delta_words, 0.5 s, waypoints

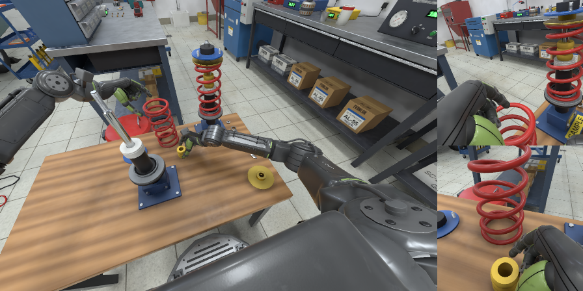R -165 543 425, -54 82 -19, -34 0 94, 40, tips 15 9 125, 15 84 126, 6 44 75, -10 40 66, -21 39 59. L -270 322 467, 54 83 12, -18 25 -95, 50, tips 15 -2 125, 15 -91 126, 6 -44 74, -10 -40 66, -21 -40 59. Base. Camera 1205, 0 77 64, 100 0 0

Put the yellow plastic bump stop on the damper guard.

R right 0 tipaway 0 close 1t500502500i500498500m500500499r500500499l499500500 L right 2 down 2 away 8 tipaway 0 open 1t500500500i500500500m500500499r500500500l499500499 B500500500
